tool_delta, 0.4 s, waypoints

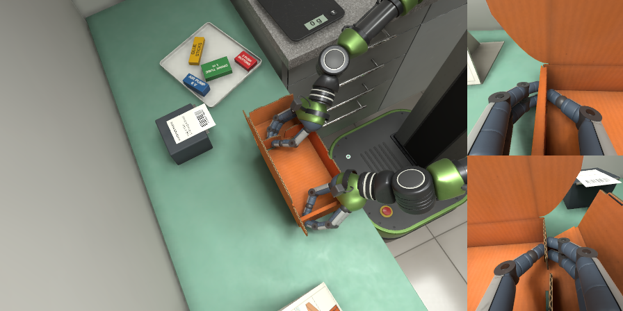R 1 816 386, -78 51 -35, -41 0 91, 0, tips 0 -6 145, 12 9 146, -12 9 147. L 72 823 181, -76 53 -38, -38 11 92, 5, tips 0 10 143, 12 -13 146, -12 -12 146. Base. Camera 1656, -12 91 39, 99 13 0

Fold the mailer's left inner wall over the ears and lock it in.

R497500503500500500500t500510496i500490496m500492497 L502501497499512499495t500495498i500507498m500505498 B500500500
